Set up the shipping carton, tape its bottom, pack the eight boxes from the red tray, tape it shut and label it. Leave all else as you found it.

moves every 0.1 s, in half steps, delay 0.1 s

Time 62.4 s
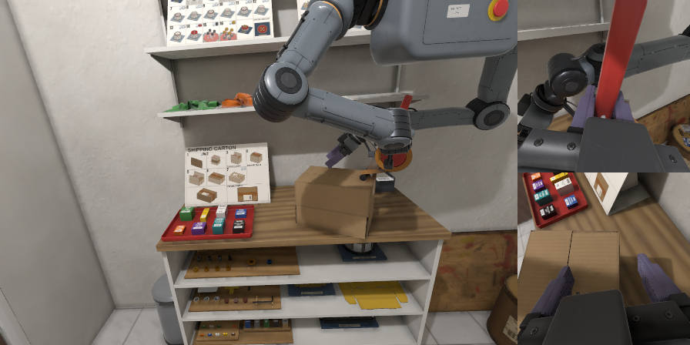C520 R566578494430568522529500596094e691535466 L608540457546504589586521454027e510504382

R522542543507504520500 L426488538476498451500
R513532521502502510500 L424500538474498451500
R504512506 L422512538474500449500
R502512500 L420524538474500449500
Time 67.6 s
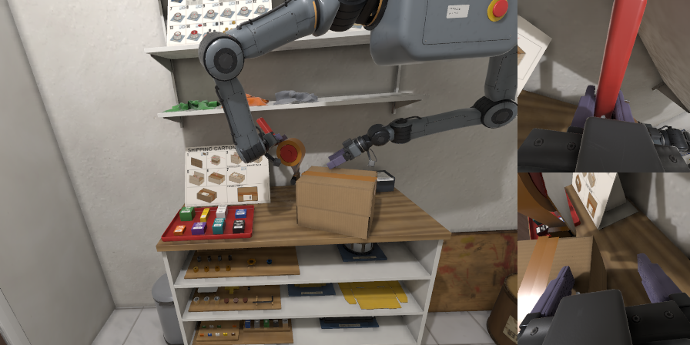C520 R569584502421555525532502595094e698534466 L512554508549503587567435464027e478482414

L488500505
hold
hold
R507478488e510496506 L481514521493482478500
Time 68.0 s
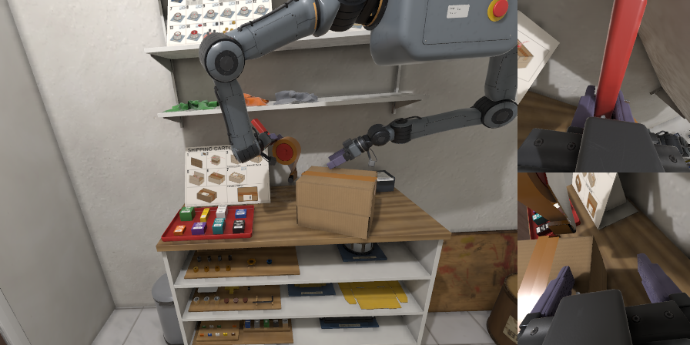C520 R569584502421555525532502595094e698534466 L510554509549503587566434465027e478482414

R511442471502500494500 L462530542488464461500
R513440437502510502500 L456538548488458455500
R517470401498522508500 L450538546488456455500
R520488377497528512500 L450542542486456453500
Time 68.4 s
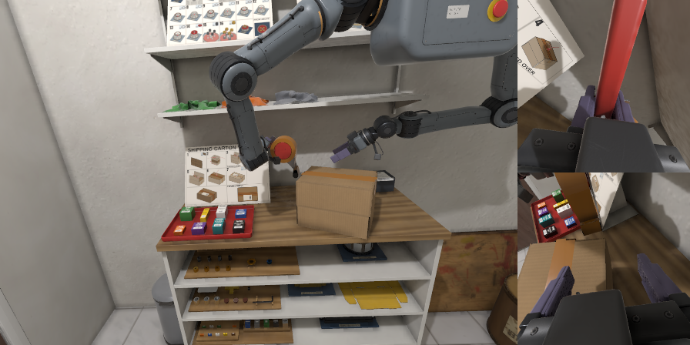C520 R572574492422555529537502593094e702533463 L502561518526499597552416485027e484493410

R522490377497530512500 L452544546486454453500
R522490379496532510500 L460546546484456455500e536548508
R522488377499532512500 L474550541478458459500e529538513
R522490375499530512500 L494550536472462469500e523530511
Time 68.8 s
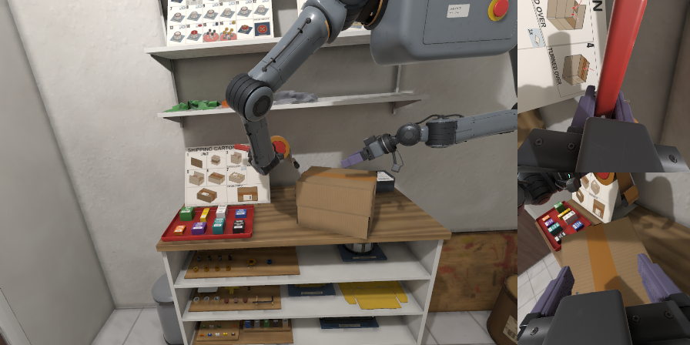C520 R576572466426550545556509582094e704533437 L493571527494508599522403509027e493506410

R524490375496530510500 L517548529469470477500e517524511
R524488377497530512500 L545546520463480486500e513520513
R521490385497528512500 L567548513458486494500e517522517
R513494429498518506500 L589550512450488500500e525532527
